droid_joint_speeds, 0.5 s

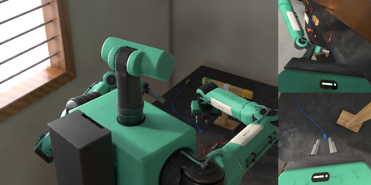R joints 85 -7 -100 68 -102 56 -148, 630 236 73, 25 34 -91, 75 -67 -4, 28. L joints -7 41 27 136 91 -80 59, 427 298 208, 48 -71 -51, -23 46 -86, 67. Torso joints 593. Camera -618 -833 1200, 55 65 -52, 75 -66 -4

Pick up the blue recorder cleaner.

[-0.16, -0.05, -0.02, -0.23, 0.00, -0.28, -0.50, 0.77, -0.12, -0.33, -0.03, 0.00, -0.09, 0.26, -0.10, 0.39, 0.000]
